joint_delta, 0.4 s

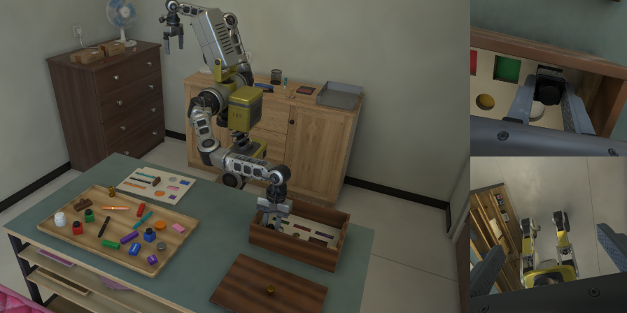R joints 156 15 -126 72 -29 103 -137, 390 -103 1246, 0 0 -100, 0 -100 0, 110. L joints 105 126 63 50 114 94 -82, -420 534 886, 0 14 -99, 100 1 0, 30. Torso joints 358. Base. Camera -704 1466 1747, 36 -78 -51, -90 -44 4

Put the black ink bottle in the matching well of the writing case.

L516503504495500480500491 B500500500
